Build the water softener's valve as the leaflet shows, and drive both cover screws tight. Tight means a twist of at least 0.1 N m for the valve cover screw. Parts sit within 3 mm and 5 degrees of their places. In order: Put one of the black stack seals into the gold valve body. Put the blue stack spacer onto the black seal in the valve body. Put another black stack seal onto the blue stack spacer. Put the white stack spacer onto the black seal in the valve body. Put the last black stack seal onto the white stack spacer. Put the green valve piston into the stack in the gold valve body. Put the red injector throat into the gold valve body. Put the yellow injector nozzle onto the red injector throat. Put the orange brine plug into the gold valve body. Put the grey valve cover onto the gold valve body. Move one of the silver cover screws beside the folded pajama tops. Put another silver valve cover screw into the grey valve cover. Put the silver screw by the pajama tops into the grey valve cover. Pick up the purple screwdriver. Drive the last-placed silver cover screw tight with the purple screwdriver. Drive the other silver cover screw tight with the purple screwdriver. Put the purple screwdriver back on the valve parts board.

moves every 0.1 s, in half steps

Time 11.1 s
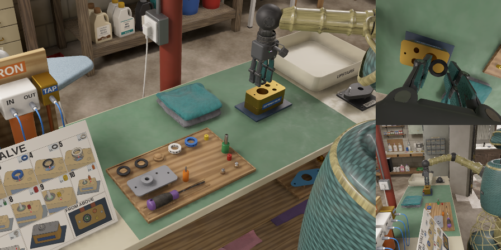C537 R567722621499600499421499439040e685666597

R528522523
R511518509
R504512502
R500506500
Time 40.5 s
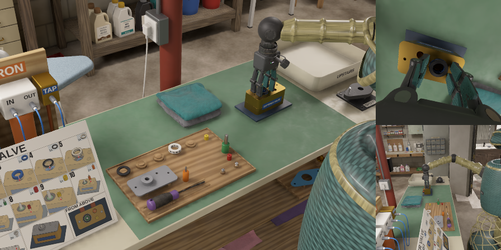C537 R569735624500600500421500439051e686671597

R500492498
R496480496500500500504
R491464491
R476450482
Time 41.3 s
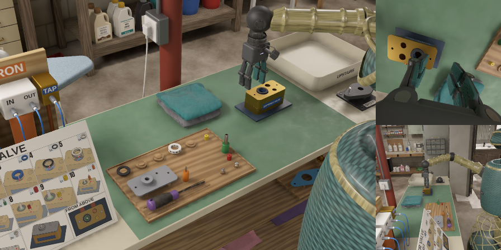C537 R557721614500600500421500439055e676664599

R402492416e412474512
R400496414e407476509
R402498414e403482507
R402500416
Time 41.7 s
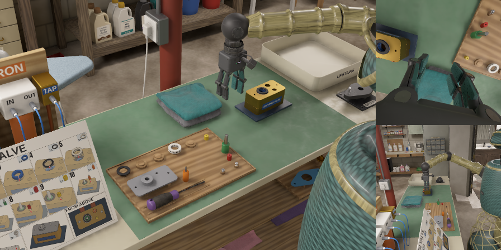C537 R536720595500600500421501439055e656658601

R400500414
R400500414
R400502414
R402508416498498502500
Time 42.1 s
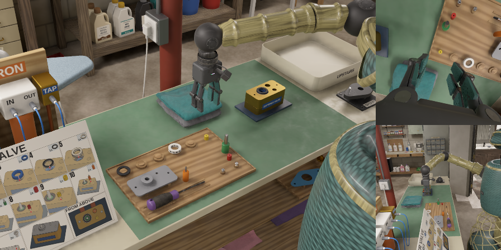C537 R512720575501600500421501439055e633654599

R405516418e395500484
R415532425e403512485
R426550436e413522485
R444566452e433528489
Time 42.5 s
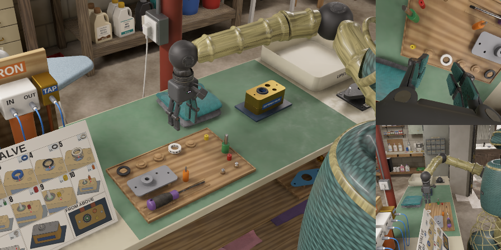C537 R495728559501600500421500438055e611656595

R465572468e454534496
R482568482
R493554493
R496538498
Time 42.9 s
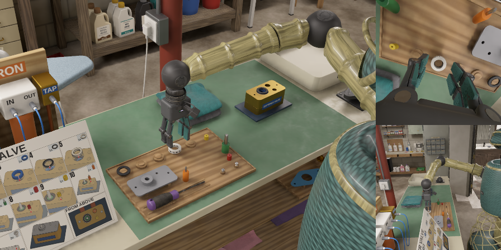C537 R491742556500600500421500438055e603662594

R500520498
R500508498
R500502500
hold
hold
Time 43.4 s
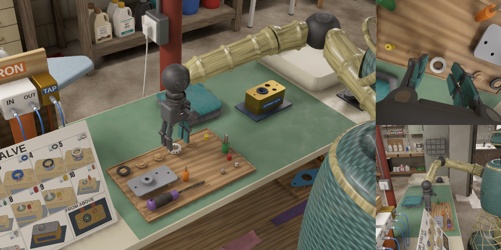C537 R491743556500600500421500438055e603664594

hold
hold
R500506500
R500514502
R498520502
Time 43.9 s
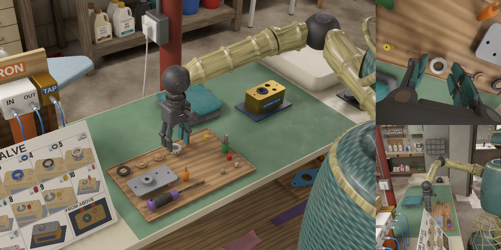C537 R491745556500600500421500438055e603664595

R498522502
R500520500
R500514500
hold
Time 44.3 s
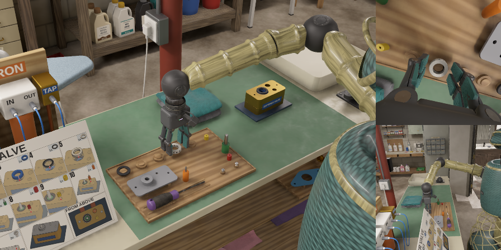C537 R491749557500600500421500438055e602666595

hold
R500500498500500500481
hold
R500500500
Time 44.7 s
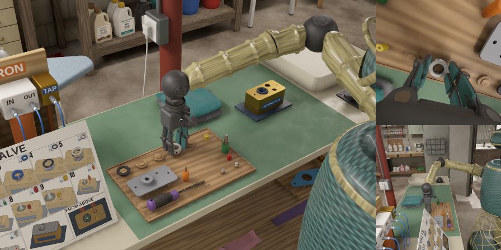C537 R491749556500600500421500438041e602666595

hold
R500498500
R500488500
R500478500
R500466500
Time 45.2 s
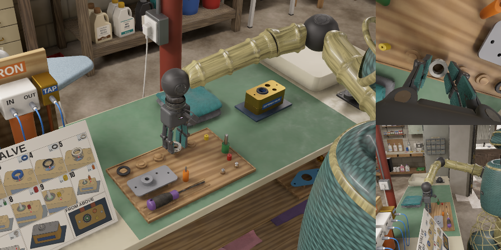C537 R491747557500600500421500438041e602665595

R500460500
R500464500
R500474498
R500486498
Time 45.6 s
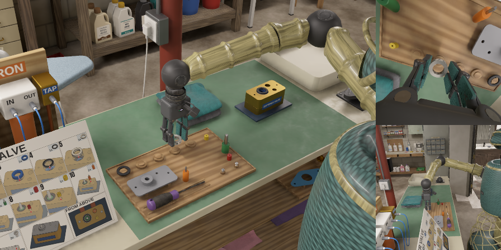C537 R491740557500600500421500438041e603662594

hold
hold
R498494500
R500484500
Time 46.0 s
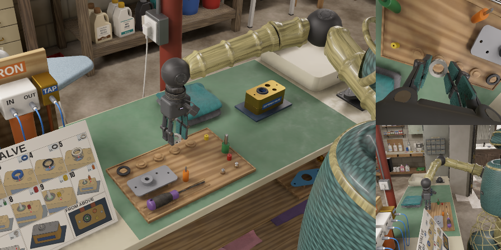C537 R491738557500600500421500438040e603661594

R506466505
R513450511
R528436523
R544432538
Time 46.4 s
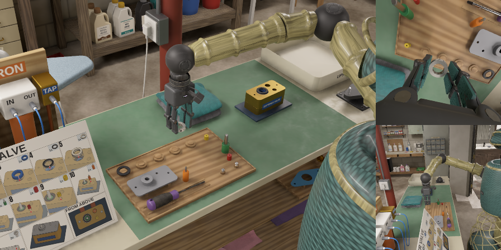C537 R495727560500600500421500438040e608656594

R567444557
R584460570e596498521
R597480582
R602492588
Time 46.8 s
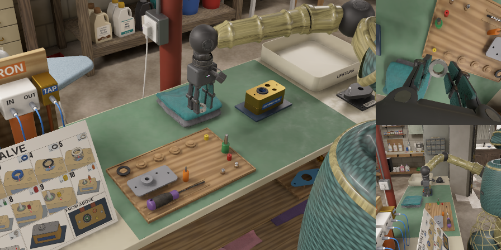C537 R511720574499600499421499438040e629655599

R606498589
R606498589502500498500
R606500589
R606502591e607522498
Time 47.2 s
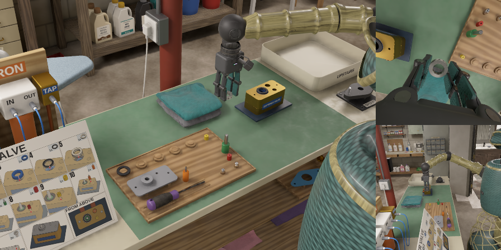C537 R536720595499600500421499438040e653658601

R604500590e603530496
R604500589
R599506582
R591514577
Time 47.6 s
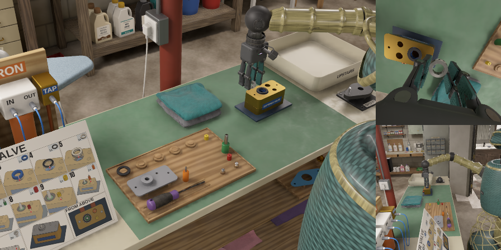C537 R558721614499600500421499438040e675663599

R574528564
R558538548
R535540530
R519536516
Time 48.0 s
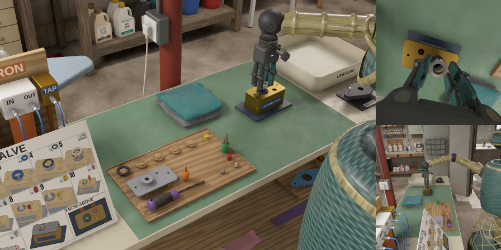C537 R568728624499600500421499438040e686668597

R508526505
R502514502
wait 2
R498498498
hold
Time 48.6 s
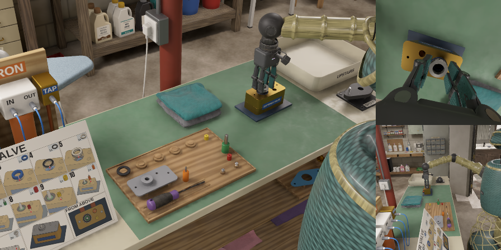C537 R569731624500600500421500438040e686669597

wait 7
R500500498
R500504500
R500506500
R500506500
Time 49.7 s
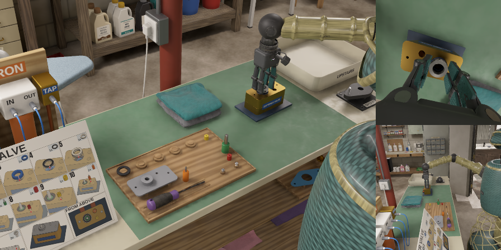C537 R569732624499600500421500438040e686670597

hold
R500502500500500498510
hold
hold
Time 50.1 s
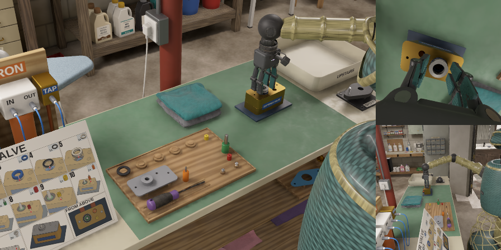C537 R569733625500600500421500438051e686670597

hold
hold
hold
R498500498
R498498496500500500487
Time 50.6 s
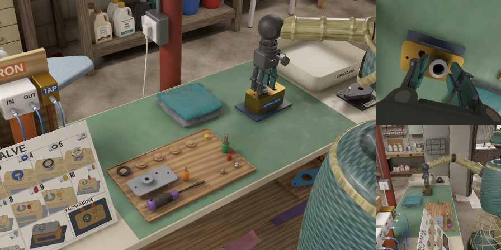C537 R569733624500600500421500438051e686670597

R498498498
hold
hold
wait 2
R498500498500500500510
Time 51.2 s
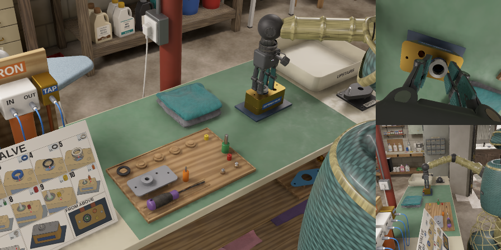C537 R569733624500600500421500438041e686670597

R498500498500500500509
hold
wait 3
R500498500
R502498500500500500488
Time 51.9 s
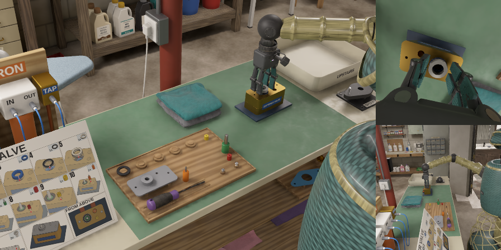C537 R569733624500600500421500438050e686670597

hold
hold
hold
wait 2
R498500500500500500510
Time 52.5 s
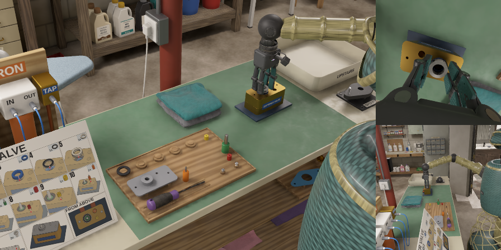C537 R569733624500600500421500438041e686670597

R498500500500500500509
hold
hold
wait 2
R500486498
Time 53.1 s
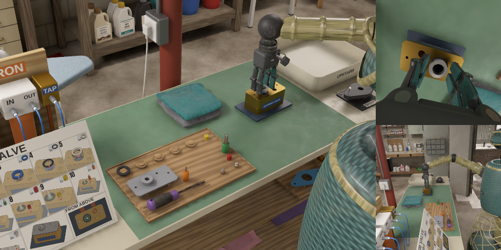C537 R569733624500600500421500438050e686670597

R500476498500500500478
R498480498
hold
hold
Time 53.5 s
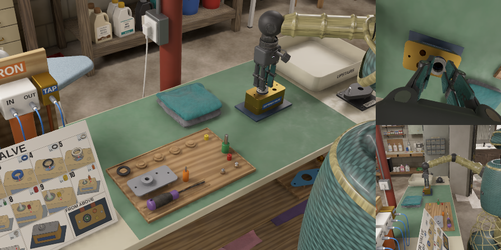C537 R569729624500600500421500438028e686668597

hold
R500504498
R500508498
R500514500
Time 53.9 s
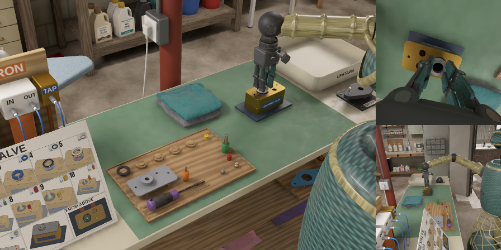C537 R569730624500600500421500438028e686669597

R500516500
R500524500e502516502
R500532500
R500538500
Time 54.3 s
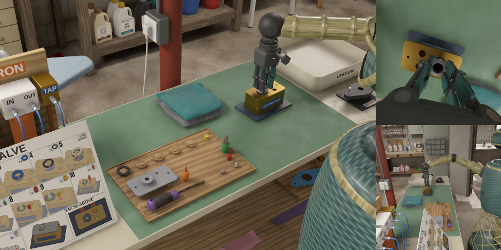C537 R569731624500600501421500438029e686670597

R500544500
R500548500
R500544500
hold
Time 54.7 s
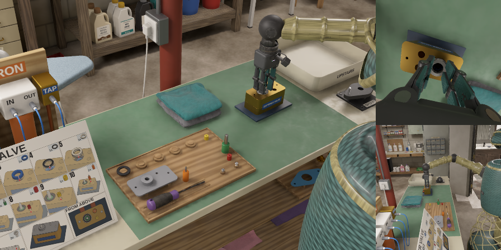C537 R569733624500600501421501438029e686671597

hold
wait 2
R498530502
hold
R498532502
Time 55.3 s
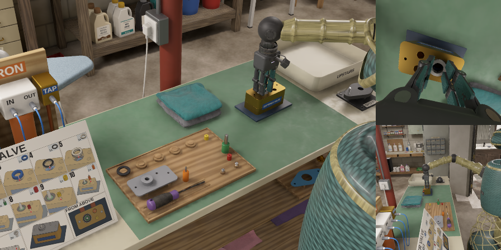C537 R569734624500600501421501438029e686671598

hold
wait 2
R500524500
R498516500
R494494497
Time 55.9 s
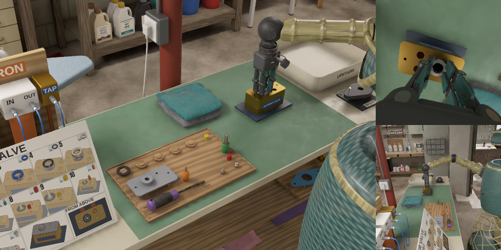C537 R569735624500600501421500438029e686671598

R485470490500500500526
R468444477
R452430459
R429442443
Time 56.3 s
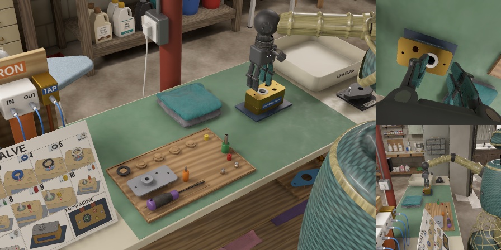C537 R563725620500600501421500438055e681666598

R412462431e426474513
R399480422
R396492415498500502500
R392498413
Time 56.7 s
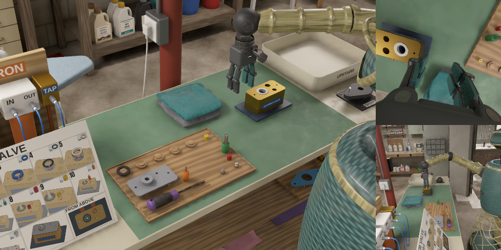C537 R543719603500600500421500438055e663660600

R392500413
R392500413e389486501
R392500413
R392502415
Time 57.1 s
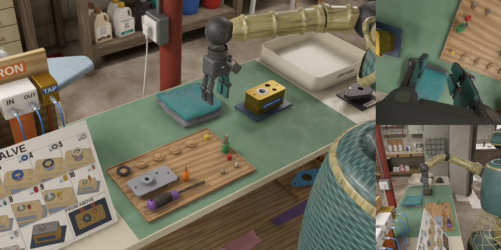C537 R521719585500600500421500438055e639656600

R392500413
R394498413
R392498413
R394500415
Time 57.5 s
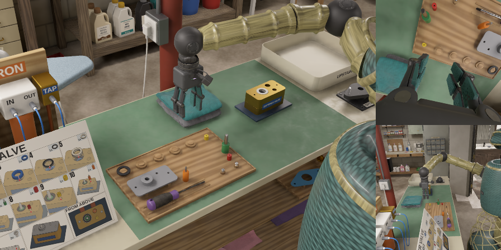C537 R498719566501600500421500438055e614652595

R394502415e385502463
R394502413
R394504415
R396510417
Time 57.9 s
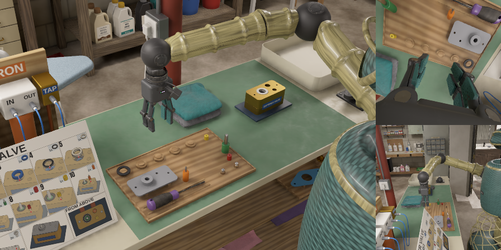C537 R475720547501600500421501438055e588653585

R399522420
R412544431
R429564443
R450576461
